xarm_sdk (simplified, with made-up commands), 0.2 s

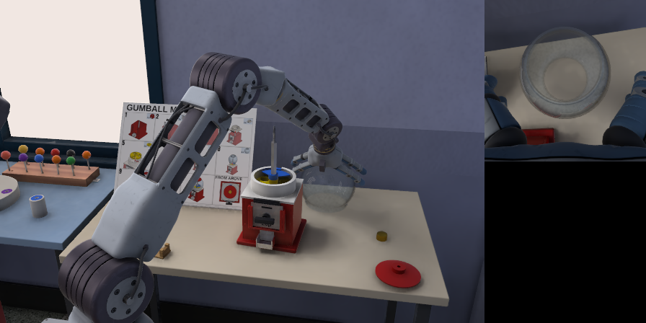R 997 -363 105, 55 -7 -83, -13 -99 0, 126, tips 19 -101 127, 18 103 128, -18 102 129, -18 -102 129. Base. Camera -308 -373 728, 89 18 -41, 19 -98 -1
arm.set_servo_cartesian([996.8, -363.2, 105.4, 180.0, -33.7, -7.3])
arm.set_gripper_position(850)
arm.move_thumb(18.6, -101.0, 127.2)
arm.move_index(18.4, 102.8, 128.5)
arm.move_middle(-18.4, 102.3, 128.6)
arm.move_ring(-18.4, -102.5, 128.6)
base.move(0.0, 0.0, 0.0)

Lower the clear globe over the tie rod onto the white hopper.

arm.set_servo_cartesian([1006.6, -364.3, 90.3, 180.0, -33.7, -7.3])
arm.move_thumb(18.6, -101.2, 127.0)
arm.move_middle(-18.4, 102.6, 128.4)
arm.move_ring(-18.4, -102.7, 128.4)
base.move(0.0, 0.1, 0.0)
